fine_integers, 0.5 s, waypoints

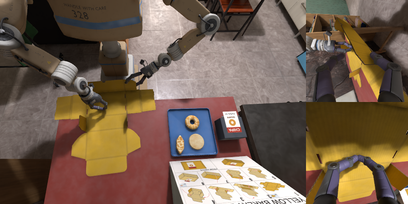R 432 -26 17, 13 21 -97, -10 98 20, 0, tips 0 -4 143, 0 6 146. L 301 136 62, 40 -82 -41, -18 36 -91, 66, tips 0 42 146, 0 -41 147. Base. Camera 713 211 800, -37 6 -93, 5 100 5
43220,-2567,1682,-1303,29829,3058,0,0,-420,14281,0,627,14555,30096,13571,6230,-5527,23828,-15495,6566,0,4159,14590,0,-4067,14660,0,0,0

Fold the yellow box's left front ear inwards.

43111,-2504,837,-1317,29873,3039,0,0,-651,14555,0,500,14612,34650,10736,7973,-2615,25316,-16481,6605,0,4171,14591,0,-4075,14662,1,6,1
